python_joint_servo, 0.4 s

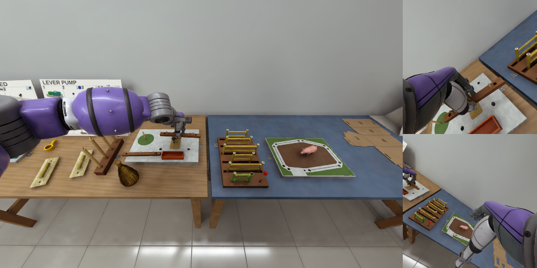R joints -4 83 91 121 102 -115 27, 273 -400 471, 0 0 -100, 100 0 0, 96, tips 15 -12 123, 21 106 124, 4 106 125, -13 107 122. L joints 108 37 -100 99 49 -61 70, 575 93 140, 0 0 -100, -99 11 0, 11, tips 15 -31 125, 24 -56 126, 6 -56 125, -10 -43 56. Torso joints 460. Base. Head 0 45. Camera 154 0 550, 71 0 -70, 0 -100 0
right.servo_j([-0.064, 1.445, 1.584, 2.114, 1.782, -2.004, 0.465])
right.gripper.move(0.096)
right.move_thumb(0.015, -0.012, 0.123)
right.move_index(0.021, 0.106, 0.124)
right.move_middle(0.004, 0.106, 0.125)
right.move_ring(-0.013, 0.107, 0.122)
left.servo_j([1.879, 0.640, -1.747, 1.726, 0.852, -1.063, 1.220])
left.gripper.move(0.011)
left.move_thumb(0.015, -0.031, 0.125)
left.move_index(0.024, -0.056, 0.126)
left.move_middle(0.006, -0.056, 0.125)
left.move_ring(-0.010, -0.043, 0.056)
torso.move(0.460)
base.move(0.000, 0.000, 0.000)
head.move(0.002, 0.780)

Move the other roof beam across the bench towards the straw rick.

right.servo_j([-0.063, 1.445, 1.585, 2.115, 1.783, -2.005, 0.467])
left.servo_j([1.863, 0.669, -1.753, 1.775, 0.821, -1.062, 1.237])
left.gripper.move(0.000)
left.move_thumb(0.018, -0.051, 0.118)
left.move_index(0.022, -0.047, 0.122)
left.move_middle(0.005, -0.048, 0.121)
